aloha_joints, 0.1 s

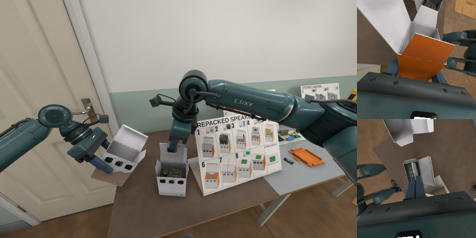R joints 96 17 -79 101 -85 86 -5, 413 43 240, 9 26 -96, 100 -1 9, 1. L joints 37 65 -23 115 102 -94 144, 387 256 172, 1 -50 -86, -97 -20 11, 65. Torso joints 363. Base. Camera 119 6 515, 86 5 -51, 6 -100 0
[0.652, 1.131, -0.406, 2.010, 1.780, -1.636, 2.522, 0.59, 1.682, 0.302, -1.373, 1.764, -1.489, 1.501, -0.089, 0.01, 0.363, 0.000, 0.000, 0.000]

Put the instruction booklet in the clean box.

[0.654, 1.130, -0.407, 2.009, 1.780, -1.637, 2.522, 0.56, 1.654, 0.309, -1.391, 1.771, -1.515, 1.480, -0.104, 0.00, 0.363, 0.000, 0.000, 0.000]
